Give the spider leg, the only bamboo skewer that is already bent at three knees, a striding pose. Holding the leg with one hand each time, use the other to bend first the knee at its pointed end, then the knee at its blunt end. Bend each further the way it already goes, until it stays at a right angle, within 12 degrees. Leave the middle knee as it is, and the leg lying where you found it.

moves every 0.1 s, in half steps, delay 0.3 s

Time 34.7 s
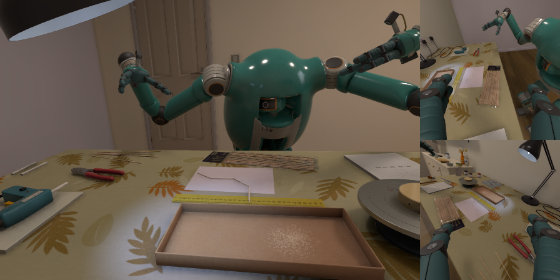C516 R448507446544541420419480445126t500425646i512574647m488574647e439543534 L591501411411541519527514595126t500575645i512426647m488426647e671531443

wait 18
R502500499t500501500i500499500m500499500 Lt500499500i500501500m500501500
R508502494504500502500t500509500i500491500m500491500 L495502496502494499500t500491500i500509500m500509500
R515504486508500504500t500512500i500488500m500488500 L490506493503488498500t500488500i500512500m500512500
R521506479512502506500t500511500i500489500m500489500 L483510488504482495500t500489500i500511500m500511500
R529508473516502508500t500508499i500490499m500490499 L478514484505478494500t500492500i500511500m500511500
R539512465519502508500t500506500i500489500m500489500 L471518479507476492500t500493500i500511500m500511500
R546516458519504508500t500506500i500489500m500489500 L468524474507474492500t500494500i500511500m500511500
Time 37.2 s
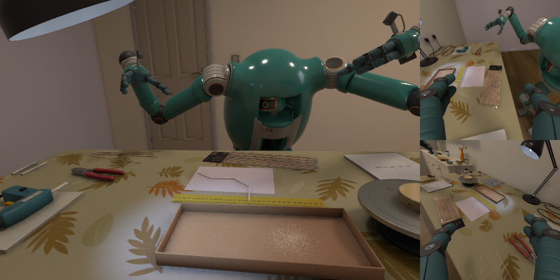C516 R450508444543545422419481445111t500435646i512563647m488563647e437540533 L589502410410542514521512597112t500565646i512436647m488436647e671531444

R546518455519504508500t500506500i500488500m500488500 L468526474505474494500t500494500i500511500m500511500
R547520456517502509500t500507500i500489496m500489496 L468526474505476494500t500494499i500511496m500511496
R547522456516502508500t500508499i500489491m500489491 L466528475507476492500t500493499i500511492m500511492
R547522456518502507500t500508500i500487485m500487485 L467530477507474492500t500492500i500513486m500513486
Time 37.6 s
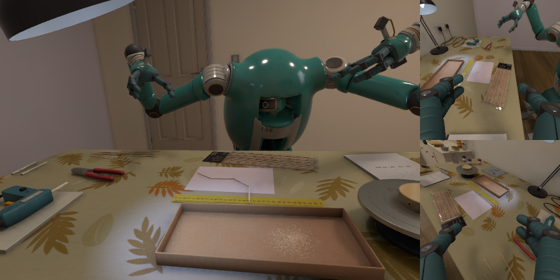C516 R459511436537559428419483444091t500443646i512551647m488551647e431530528 L582507404412547500503506600091t500557646i512449647m488449647e671531444

R546522458519502508500t500509497i500489488m500489488 L469530479505474494500t500491497i500512487m500512487
R546524458517502509500t500509493i500489492m500489492 L469530476505474494500t500491494i500511492m500511492
R546526458516502508500t500509489i500490497m500490497 L469532476507474492500t500491490i500510497m500510497
R546526458518502507500t500512487i500489499m500489499 L469532479507476492500t500487487i500511499m500511499
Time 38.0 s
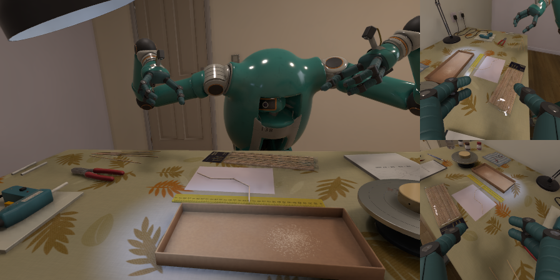C516 R469516427533570437419487443065t500452645i512534635m488534635e426517518 L575513399416552485484502599066t500548645i512465636m488465636e670530442

R544526459519502508500t500511491i500488500m500488500 L469534479505476494500t500489490i500513500m500513500
R544528459517502509500t500509495i500495500m500495500 L471534479505474494500t500492494i500505500m500505500
R544530459516502508500t500506498i500495500m500495500 L471534479507474492500t500495498i500505500m500505500
R544530459516504508500t500505500i500497500m500497500 L471536479507476492500t500495500i500503500m500503500
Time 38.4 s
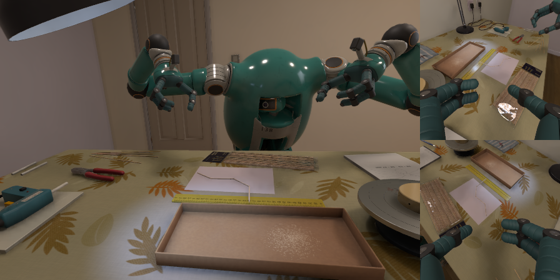C516 R478522419528579445419489442042t500464635i512523631m488523631e424506507 L569519394422557474468499595043t500536636i512476631m488476631e667530440

R544532459517502509500t500508500i500497500m500497500 L471536479505476494500t500494500
R544532459517502509500 L473538481505474494500t500492500
R542534460518502507500t500506500 L473536481507474492500t500493500
R541534461518502507500t500505500 L474536479507474492500t500494500
